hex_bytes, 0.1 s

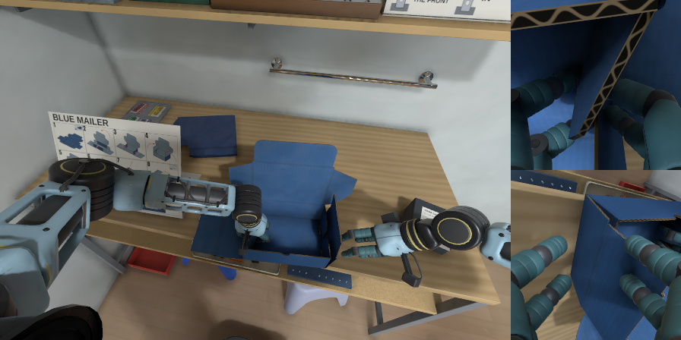R 243 548 228, -50 84 19, -86 -48 -14, 43, tips 19 -30 131, 19 30 132, -19 29 131, -19 -30 131. L -7 649 314, 5 99 16, -97 1 24, 0, tips 19 -3 124, 19 -17 127, -19 -4 125, -19 14 130. Base. Camera 1496, 0 75 66, 100 0 0

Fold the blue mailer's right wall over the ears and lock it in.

7B183E86C7517F58C59C0800800800800800800800800800800800800800800800800800800FFF800800800800800800800800800800800800800800800
